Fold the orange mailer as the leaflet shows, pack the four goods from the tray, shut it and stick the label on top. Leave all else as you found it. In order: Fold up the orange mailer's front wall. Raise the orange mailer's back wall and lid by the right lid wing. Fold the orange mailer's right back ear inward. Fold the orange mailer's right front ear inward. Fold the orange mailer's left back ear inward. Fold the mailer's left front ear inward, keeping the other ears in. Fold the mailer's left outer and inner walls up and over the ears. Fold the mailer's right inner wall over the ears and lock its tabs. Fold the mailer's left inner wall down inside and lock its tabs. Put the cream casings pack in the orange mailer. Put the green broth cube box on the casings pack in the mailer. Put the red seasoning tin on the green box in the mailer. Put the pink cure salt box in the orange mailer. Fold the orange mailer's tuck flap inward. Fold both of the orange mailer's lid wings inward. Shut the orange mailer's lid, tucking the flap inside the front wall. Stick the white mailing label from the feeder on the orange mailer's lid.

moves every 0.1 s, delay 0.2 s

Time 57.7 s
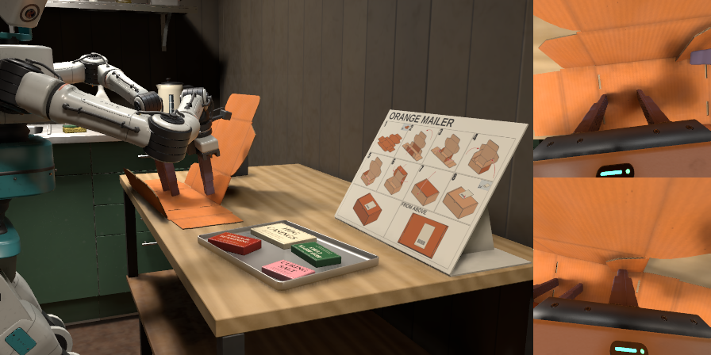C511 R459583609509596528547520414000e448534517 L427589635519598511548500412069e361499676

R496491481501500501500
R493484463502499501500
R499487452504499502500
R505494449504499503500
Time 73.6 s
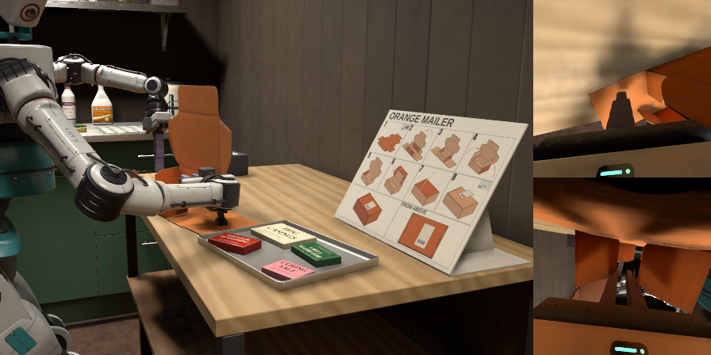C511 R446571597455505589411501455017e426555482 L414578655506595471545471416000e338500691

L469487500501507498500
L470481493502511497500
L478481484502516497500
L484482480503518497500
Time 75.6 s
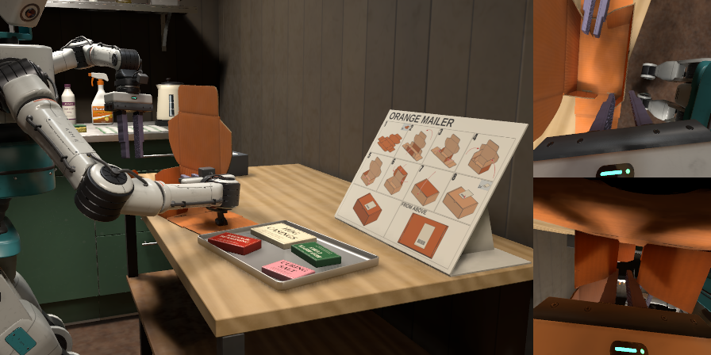C511 R445571597455505589411501455017e426555482 L407560609506598484432492427034e355487678

L511512482501513496500
L507520488501507498500
L505527493500502499500
L503531497e506511497
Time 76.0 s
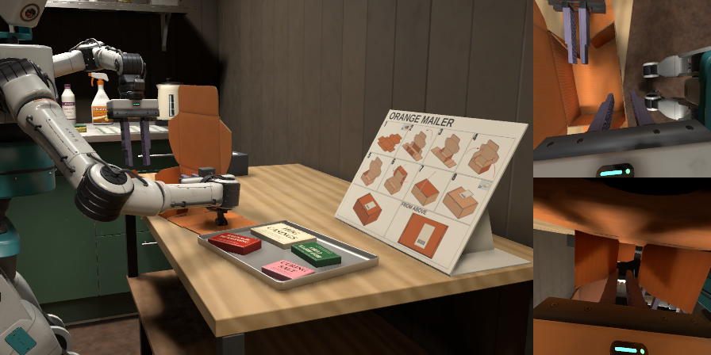C511 R445571597455505589411501455017e426555482 L412566600508599485419498441038e364490671

L501528499e504512499
L501517499e503508499
L500506499
hold
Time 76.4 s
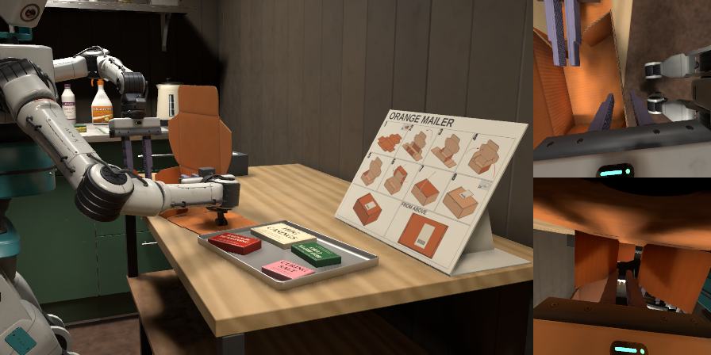C511 R445571597455505589411501455017e426555482 L413577599508598485419498441038e366495670

L500500501500500500462
hold
hold
hold
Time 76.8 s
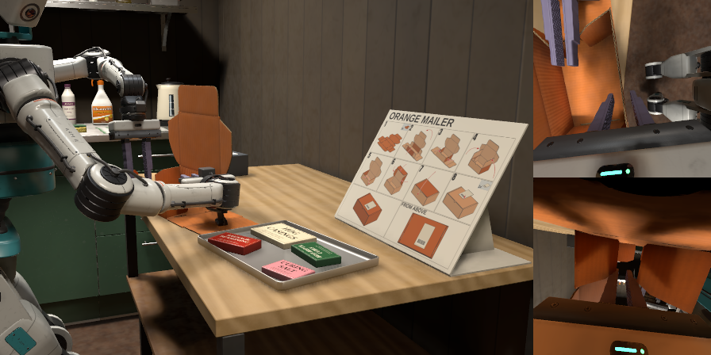C511 R445571597455505589411501455017e426555482 L413577599509598485419498441038e366495670

hold
hold
hold
hold
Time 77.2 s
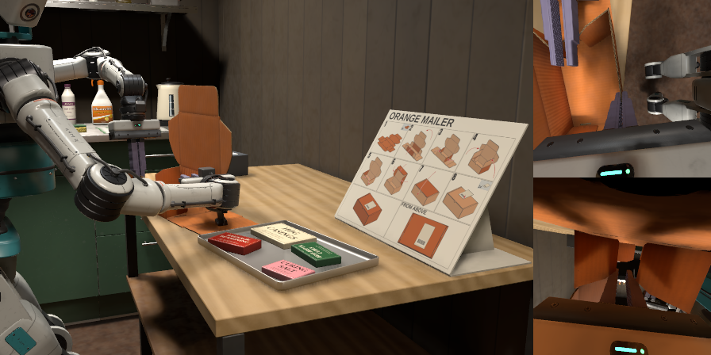C511 R445571597455505589411501455017e426555482 L413577599508598485419498441003e366495670

R498496499
R498487499
R498475499
R497471498500500500524 L500500502500501500500
R500480497 L499500512500503500500
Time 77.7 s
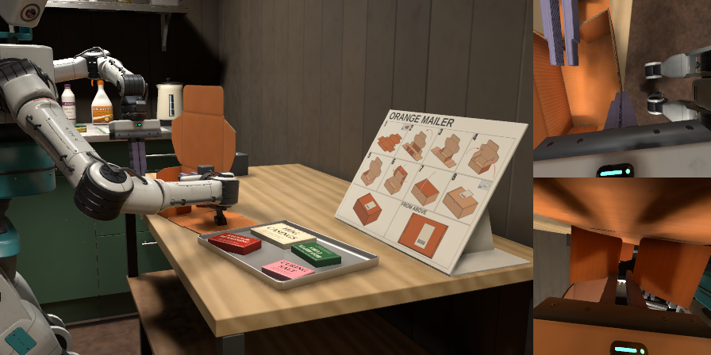C511 R445567597455506589411500455018e427552479 L413577599508598485419498441003e366495670

R502492497500500500540 L498500524500504500500
R503498498501500500540 L498500531500506500500
R503499498501500500540 L498500531500507500500
R503500498500499501540 L499500528500507500500
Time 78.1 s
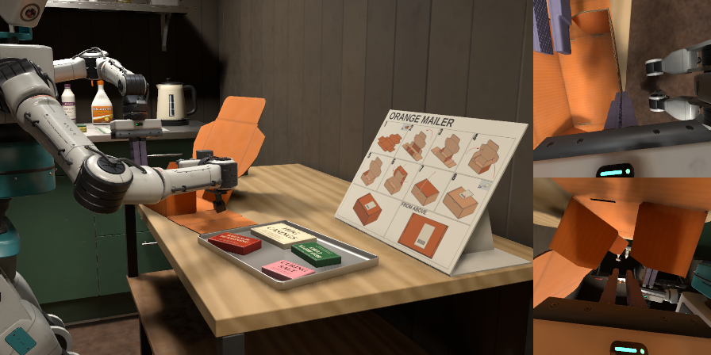C511 R445560596456506589410500455018e427550478 L413577606508598484416498445003e361496676

R504500498500500501540 L499500525500506500500
R502500499500500500540 L499500517500504500500
R500500499500500500540 L499500509
R500500500500500500532
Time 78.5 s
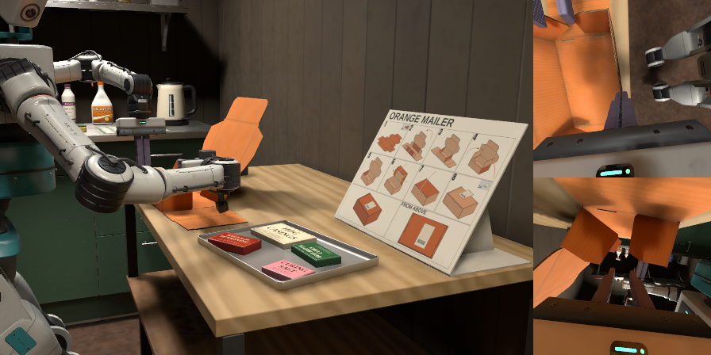C511 R446560595455505589411500455055e427550478 L412577618506598484411498454003e355498681

hold
hold
hold
hold
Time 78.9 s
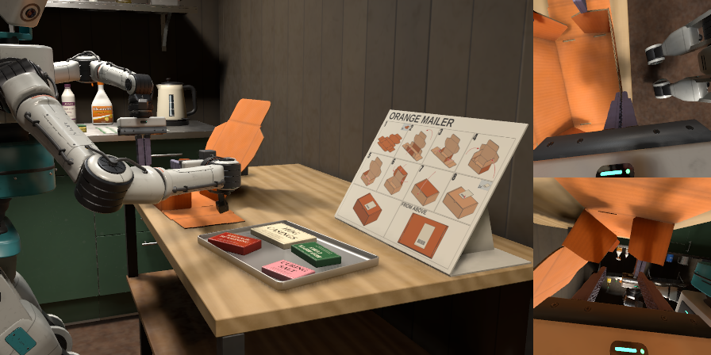C511 R446560595455505589411500455090e427550478 L412577619506598484411498455003e354498682

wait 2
R506501503500500500535 L500500500501500499500
R511502506
R513503507 L499501500501500498500
R512504506
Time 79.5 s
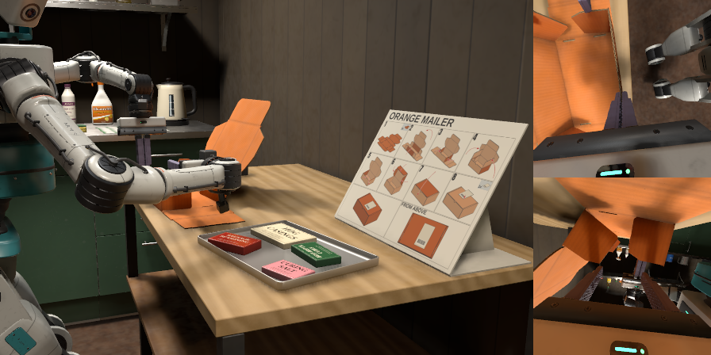C511 R448560596455505589411500455090e429551480 L412577619507598484411500455003e354498682

R508507504 L499500499501500499500
R503510501500500500495
R500510500 L500500500
R499509500500500500476
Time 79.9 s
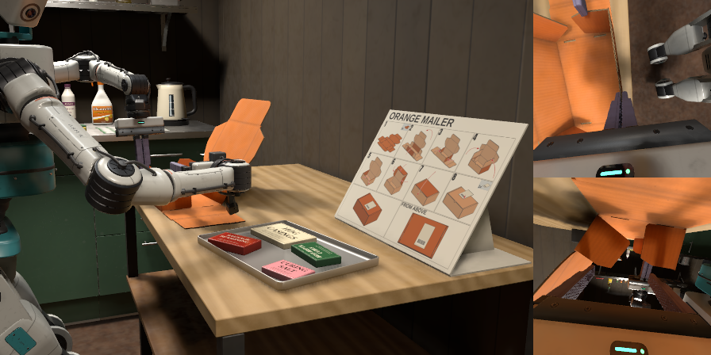C511 R452562598455505589411500455125e430553484 L411577619510598485411502455003e353497682

R497506500
R496503499500500500462
R493504498499500500500
R492505498499500500460
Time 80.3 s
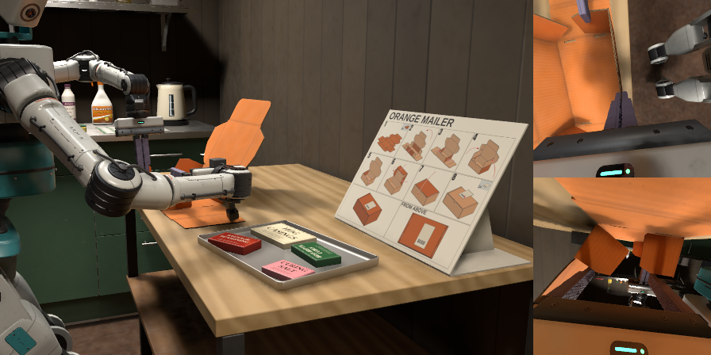C511 R451565598455505589411501455125e429554484 L411577619510598485411502455003e353497682

R491507498499500501460
R492506499499500501473
R493505499
R493505498
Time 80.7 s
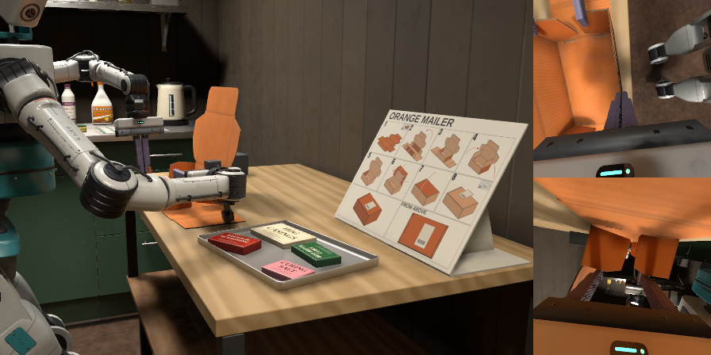C511 R448567597455505589411501455071e427554482 L411577619510598485411502455003e353497682

R494505498
R495506499
R496508499
R497509499 L501500500500499500527
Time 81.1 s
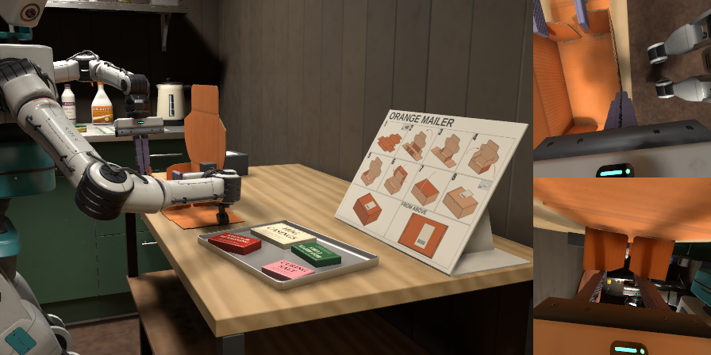C511 R446567597455505589411500455070e426554481 L411577619509599485410502455003e354497682

R497509499
hold
hold
hold
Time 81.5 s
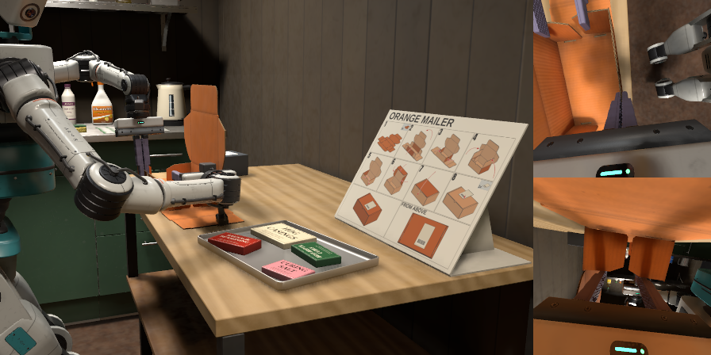C511 R446567597455504589411500455069e426554481 L411577619509599485411502455003e354497682

hold
hold
hold
L500496500e499495500
L498477501e495485500
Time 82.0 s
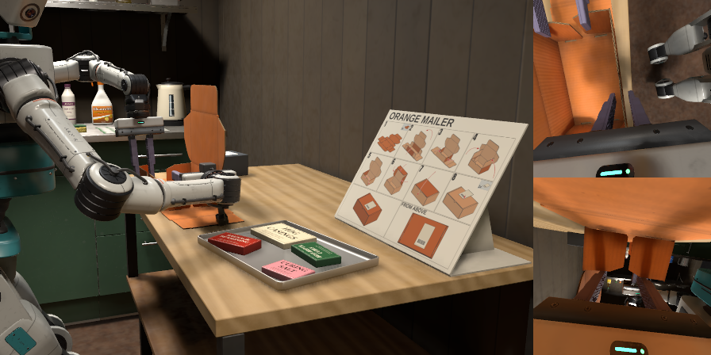C511 R446567597455504589411500455069e426554481 L411577619509599486411502455030e354497682

L497459502500499501495e491478501
L497466504498493502500
L497483507497485504490
L496493511496482505500
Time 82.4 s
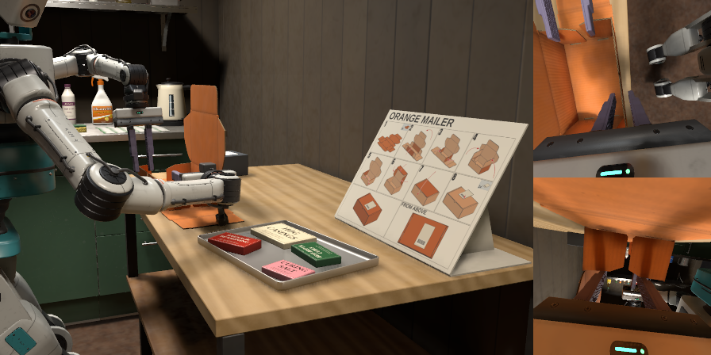C511 R446567597455504589411500455069e426555481 L411565619509598485412501453030e351491682

L495495513496482505484
L493496515497481505500
L493496517497481505495
L493497518496482505500e483497508
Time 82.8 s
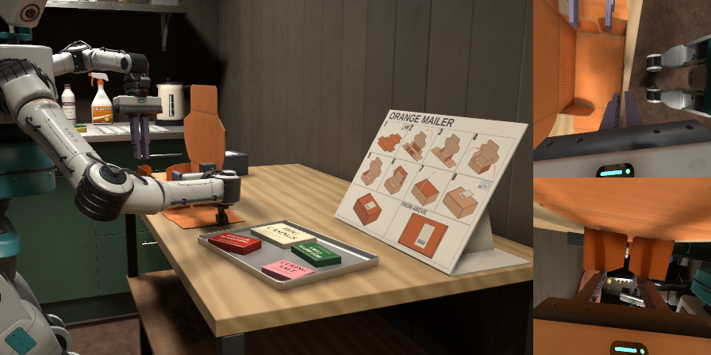C511 R446567597455504589411500455069e426555481 L408562624507598482427493432014e346490685

R497509499 L493498519496482505500e484498507
L492498519497482505500
L492499519497482505493
L492500519496482505500
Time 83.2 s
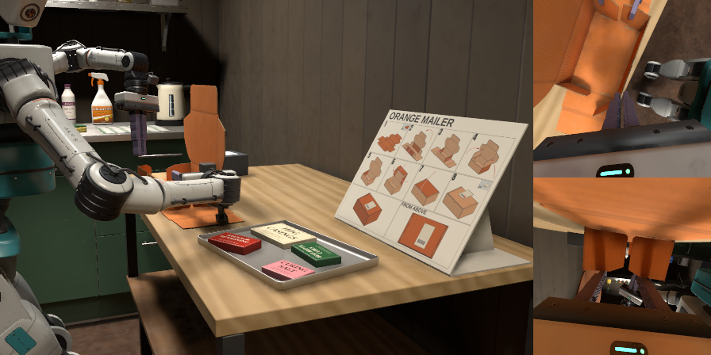C511 R446567597455504589411500455069e426554481 L405561632505597478450484415007e338490689

L491501520496482505500
L490503522497482505500
L489505524497482505500
L489507525497482505500
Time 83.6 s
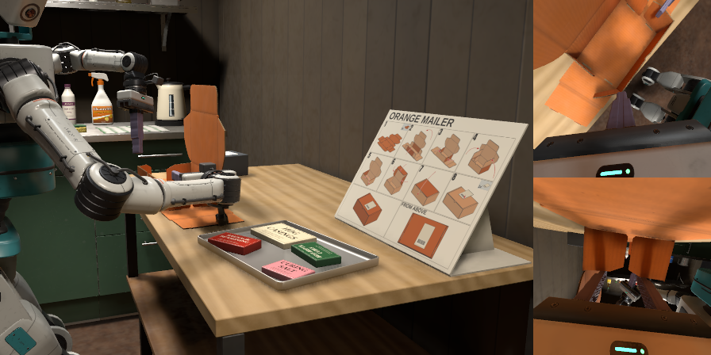C511 R446567597455504589411500455069e426554481 L401561641505597474477476406000e329492692

L489509525496482505500e479504505
L491511522496482505500
L494512517497482505500
L498516509497482505500
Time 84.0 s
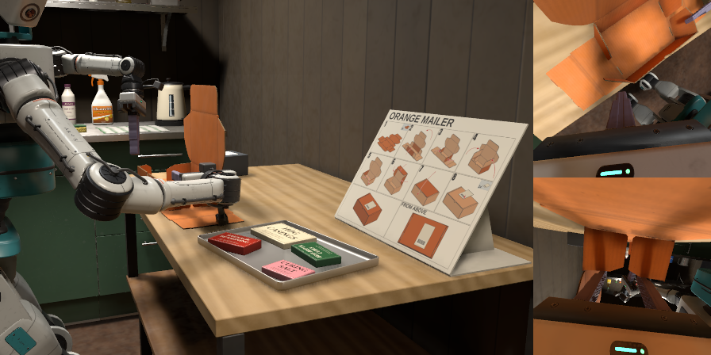C511 R446567597455504589411500455069e426554481 L396564652506595470505470405000e320495695

L501520504497482504500
L503527501497483504500
L504530498497485504500
L503522498498490503500
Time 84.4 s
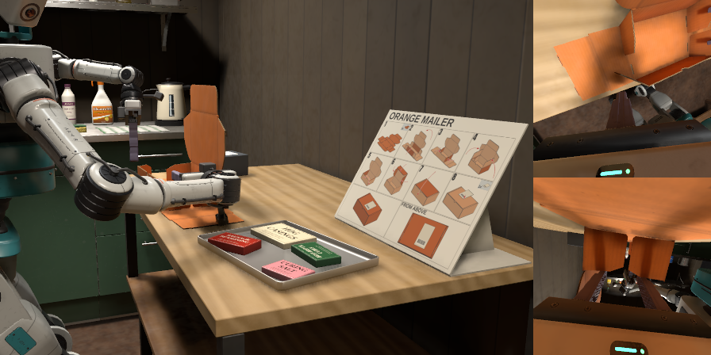C511 R446567597455504589411500455069e426554481 L395572655508594467533467412000e318499695

L502510500499495501500
hold
hold
hold
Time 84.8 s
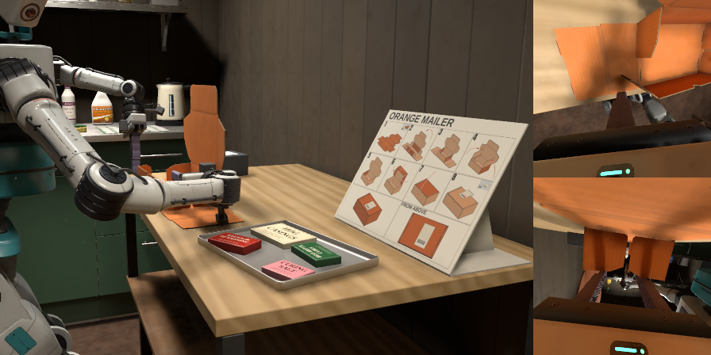C511 R446567597455504589411500455069e426554481 L396579655508594466545466418000e319501696

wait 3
L500499499
hold
L501500500
hold
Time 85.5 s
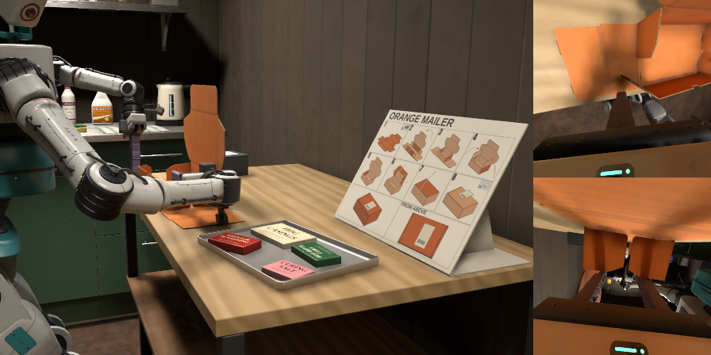C511 R446567597455504589411500455069e426554481 L396579654509594466545466418000e319501696

L502501499
L511504495502501501500e516496497
L523508491503501502500e533494493
L532509490504501502500e541498490
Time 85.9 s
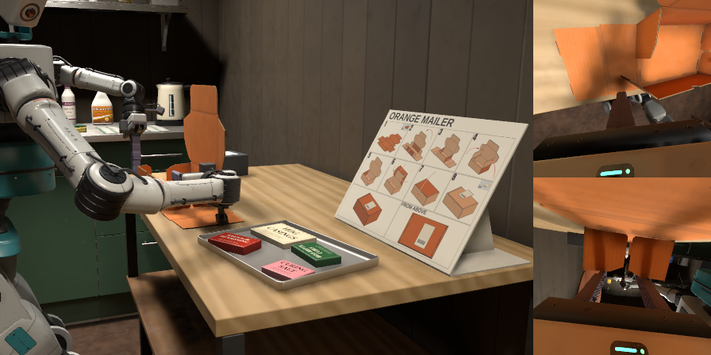C511 R446567597455504589411500455069e426554481 L398580654508594467545467417000e322500695

L536507489503501501500e541501488
L533505482503500501500e538499486
L526504473504500501500e536497484
L518505467504500501500e531497484
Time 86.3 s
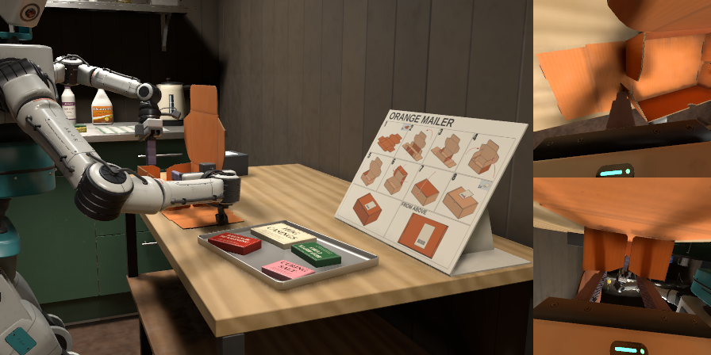C511 R446567597455504589411500455069e426554481 L412583648505596471545472415000e340500690

L511505464503500501500e527495484
L499504466503500501500e518494488
L489503471503500501500
L490502483
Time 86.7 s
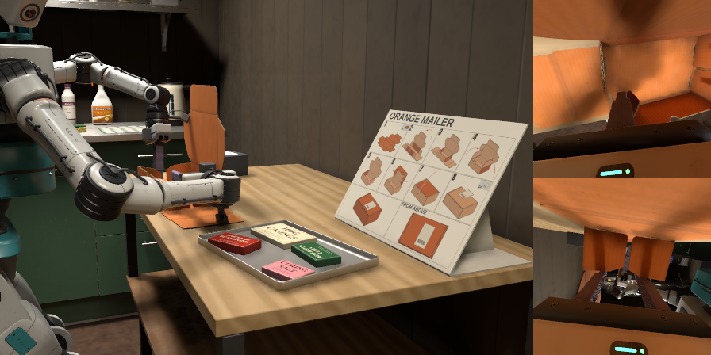C511 R446567597455504589411500455069e426554481 L416585633502597477545478413000e352498683

hold
hold
L501500503
L508499517499500500500
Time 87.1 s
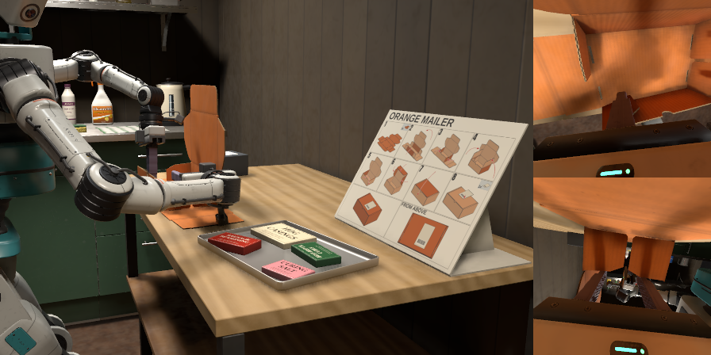C511 R446567597455504589411500455069e426554481 L414585629502598478545480413000e352497682

L513497533498500499500
L509493542497500499500
L502489543496500498500
L495486541496500498500e475499513
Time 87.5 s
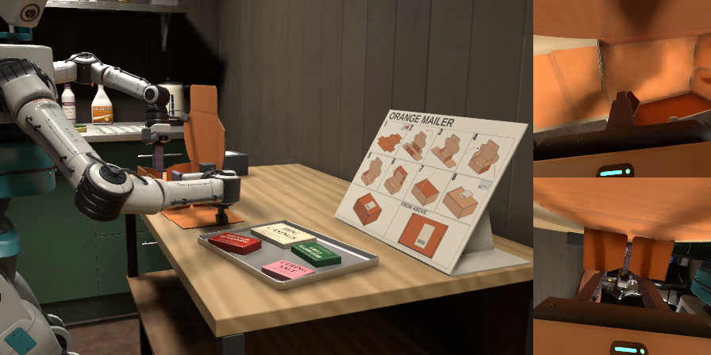C511 R446567597455504589411500455069e426554481 L418583641503597475545477414000e348499685

L491484537497500498500
L493489523498499499500
hold
hold
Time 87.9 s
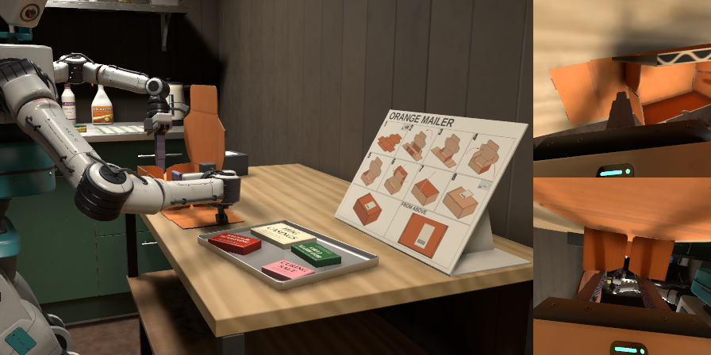C511 R446567597455504589411500455069e426554481 L415577656506595470545471416000e338499690

hold
hold
hold
L509502502502500493500
L517505502504501486500
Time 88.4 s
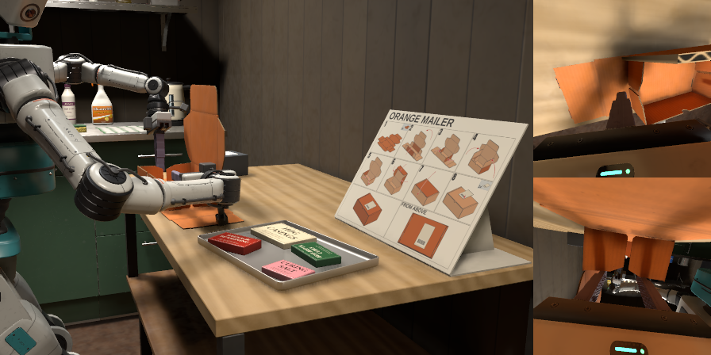C511 R446567597455504589411500455069e426554481 L415578656506595470545471416000e338499690

L518509499504501484500
L518511493503500485500
L519511483505499489500
L520510475507499494500e522495491
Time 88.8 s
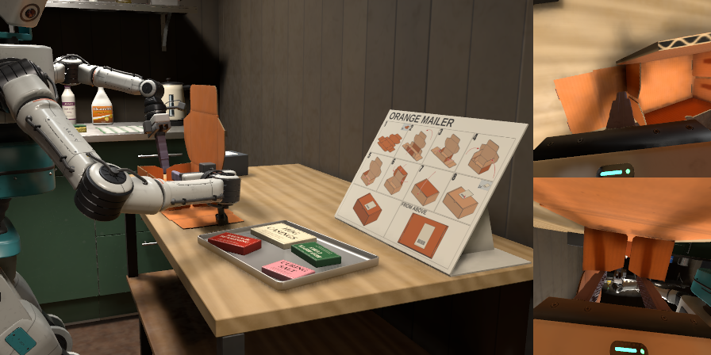C511 R446567597455504589411500455069e426554481 L421580655523594475538467414000e334501692

L522507471508499499500e536489483
L524505473509498502500e542489477
L528504482507498503500e540496476
L529503492504499502500e530500480
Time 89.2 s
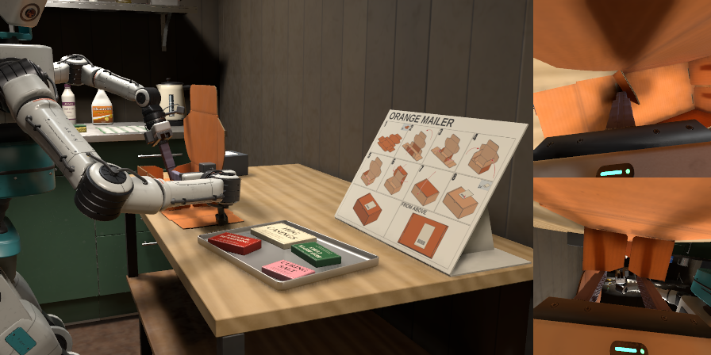C511 R446567597455504589411500455069e426554481 L430584645530594485538474411000e348498685

L518502498
L503500500
L483498505499500499500
L467497511498500499500
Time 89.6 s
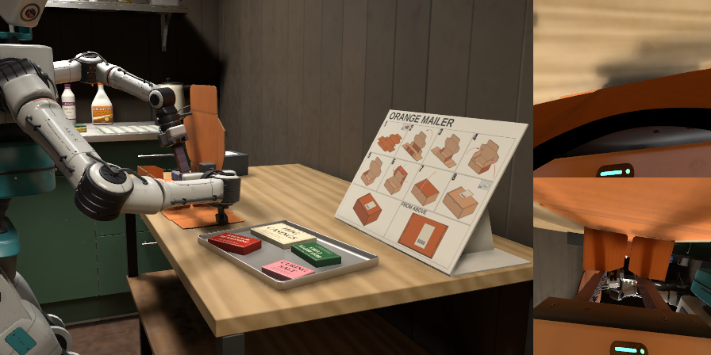C511 R446567597455504589411500455069e426554481 L439585641527596491539480410000e356498680

L462494519497501499500
L465490525496501498500
L470485529496501498500e453498519
L476483529496501499500e460497513
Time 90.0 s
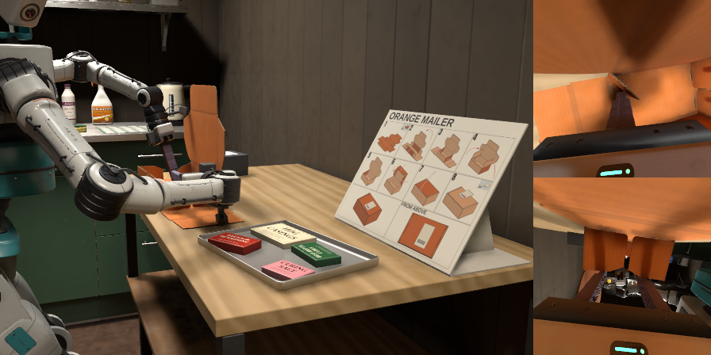C511 R446567597455504589411500455069e426554481 L426583647529595488538476411000e339497690

L487490519
L496497507
hold
L501500500500500500500
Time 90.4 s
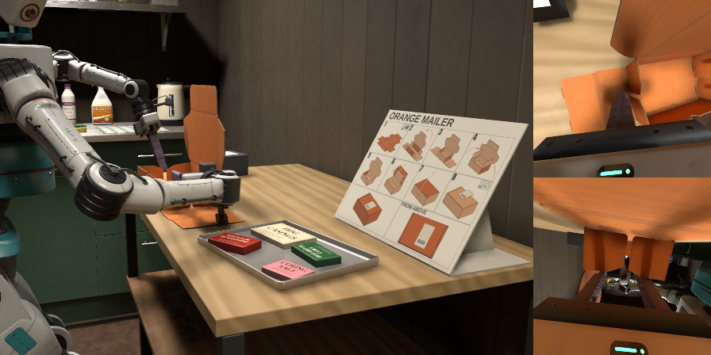C511 R446567597455504589411500455069e426554481 L417577657531593483537471412000e328497693

hold
L498501503500500501510
L488501517501500507508
L478500531502499512512
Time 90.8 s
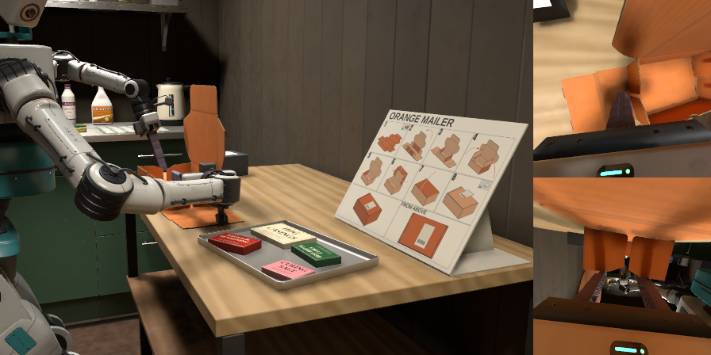C511 R446567597455504589411500455069e426554481 L417577657531593483537472412000e328497694

L475500538503499515500
L476501540504499516503e504494498
L478504541506499513500e504494498
L481508541508500509500e499499500
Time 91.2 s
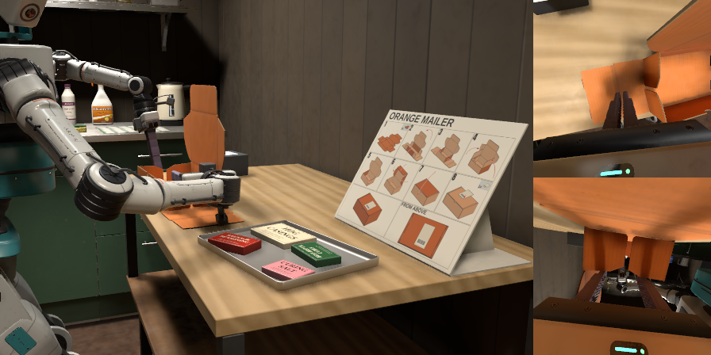C511 R446567597455504589411500455069e426554481 L408577670514598486542481411013e327495693

L483516541508500506500e498503501
L486521538508500505500
L493520523506500503500
L498518506
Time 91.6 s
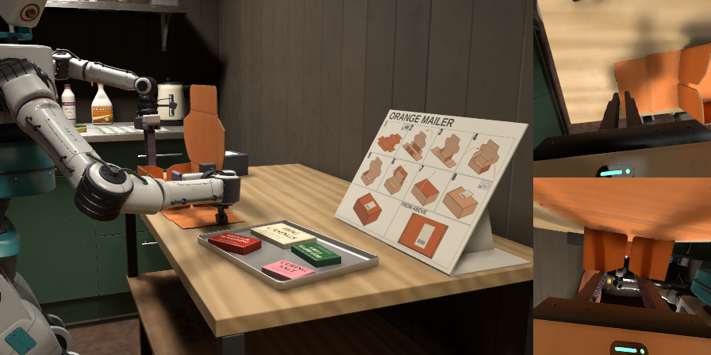C511 R446567597455504589411500455069e426554481 L400582688502600496544496410013e326496694

L502514497
L504510494
L504505492
L504502492
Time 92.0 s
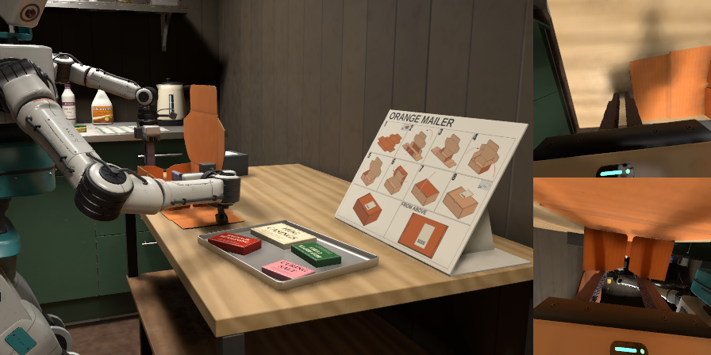C511 R446567597455504589411500455069e426554481 L399589691500600500544500410013e328499694

L503500495
hold
L502499497
hold
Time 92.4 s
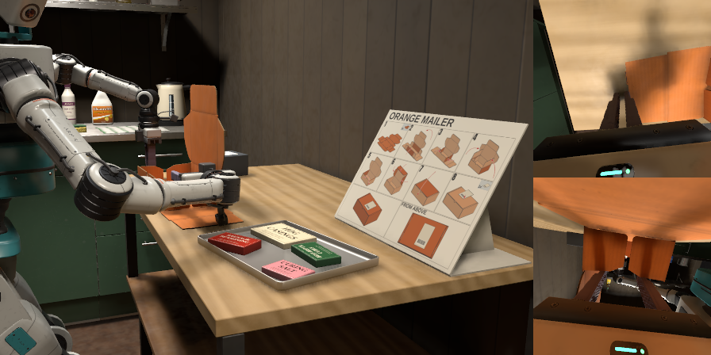C511 R446567597455504589411500455069e426555481 L400590689500600501544501410012e329499693

L503499497498500499500
L503494496492500496500
L502489496486500493503
L502487497483500491500
L503489496482500491505
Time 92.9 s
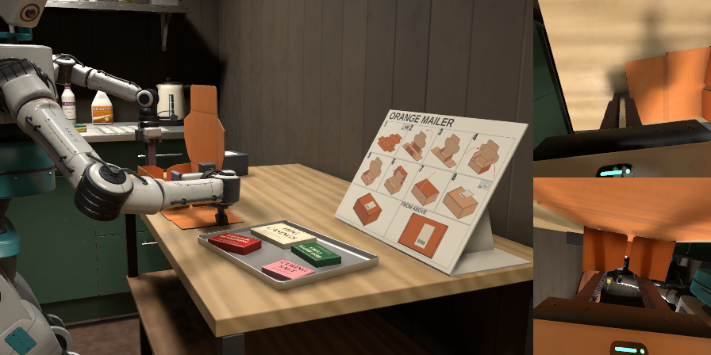C511 R445568597455504589411501455069e426554481 L400588689503600494544493411012e325500695

L504490494482500491500e484509503
L504490492482500491516e486508502
L505489491482500491500
L505488492482500491528
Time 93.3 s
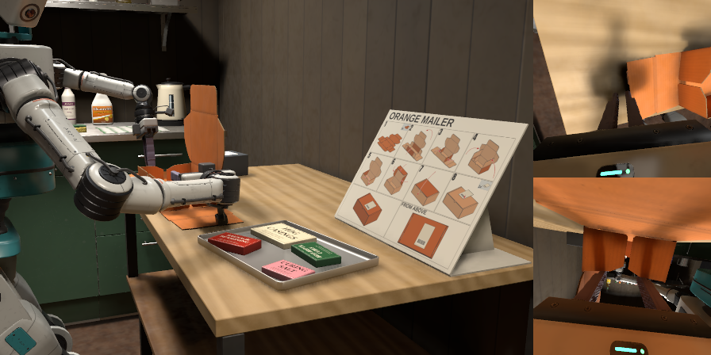C511 R445568597455504589411501455070e426555481 L401584687516594469542465416026e317504696

L506487490482500491500
L506487488482501491532
L507487487483500491500
L508487486483500491513
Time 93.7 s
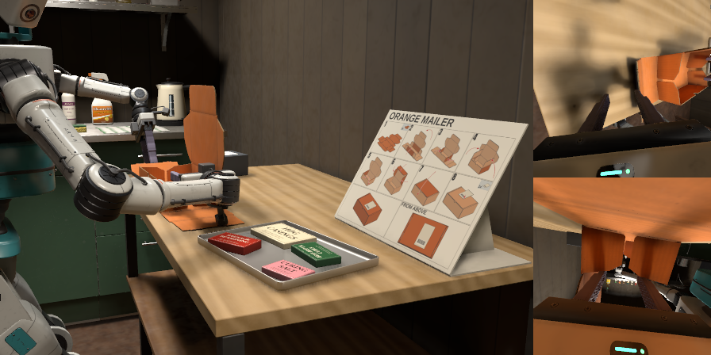C511 R445568597455504589411501455071e426555481 L403578684527579446535439429069e315510696

L509487483483500492500
L511489478483500492500
L514490472484500492500e500523497
L516491468486500493490e501527496
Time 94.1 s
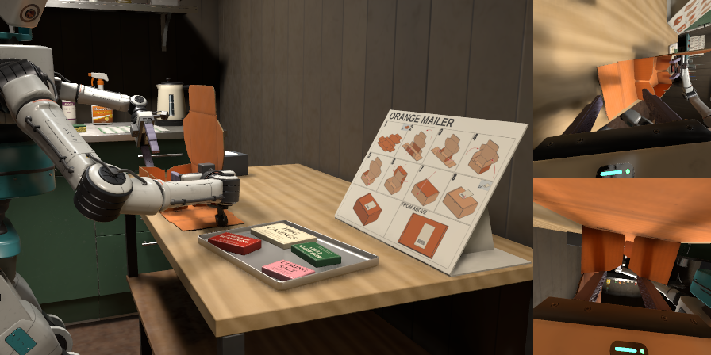C511 R445568597455504589411501455070e426555481 L406573677536559428526419447093e315516696

L517493466489500495500e502526495
L517494467491500496479e503522495
L517494467e505516496
L517494467500500500493e505509497
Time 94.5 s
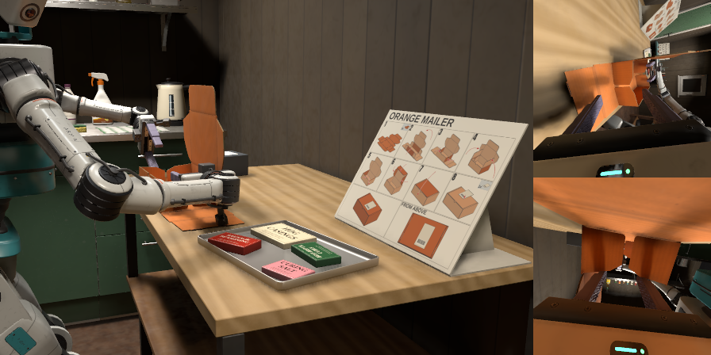C511 R445568597455504589411501455070e426555481 L413569663540541418518409464086e316527694

L516495469507499503500e507497500
L514498473512499506497e510487502
L511502479515500507500e514480503
L508505485517500508500e515479502
